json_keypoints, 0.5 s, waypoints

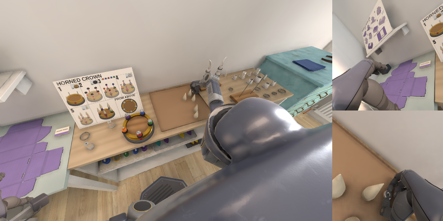R 508 -637 11, 4 -1 -100, 96 -27 4, 7, tips 18 31 106, 18 62 108, 6 43 69, -10 40 61, -21 39 55. L 400 329 202, 54 17 -83, -79 -24 -56, 96, tips 15 12 123, 21 -106 124, 4 -106 125, -13 -107 122, -28 -104 102. Base. Head -37 52. Camera 93 -47 634, 50 -37 -79, -60 -80 0
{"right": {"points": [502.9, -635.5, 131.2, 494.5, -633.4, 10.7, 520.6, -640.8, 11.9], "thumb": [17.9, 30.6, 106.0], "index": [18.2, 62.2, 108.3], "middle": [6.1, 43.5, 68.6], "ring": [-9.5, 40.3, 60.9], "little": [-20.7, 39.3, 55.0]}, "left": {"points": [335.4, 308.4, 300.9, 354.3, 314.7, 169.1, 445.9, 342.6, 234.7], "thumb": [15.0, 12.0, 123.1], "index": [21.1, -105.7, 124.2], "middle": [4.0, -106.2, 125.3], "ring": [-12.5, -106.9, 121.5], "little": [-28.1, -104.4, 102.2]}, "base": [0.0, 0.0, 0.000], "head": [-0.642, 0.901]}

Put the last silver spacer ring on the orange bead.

{"right": {"points": [500.7, -588.3, 213.5, 495.9, -587.4, 93.2, 515.3, -592.1, 94.1], "thumb": [18.0, 32.8, 104.5], "index": [19.0, 57.8, 105.8], "middle": [6.1, 43.5, 64.6], "ring": [-9.6, 40.4, 58.8], "little": [-21.0, 40.2, 52.3]}, "left": {"points": [335.3, 308.5, 301.0, 354.2, 314.6, 169.2, 445.8, 342.6, 234.7]}, "base": [-0.3, -0.1, 0.000]}
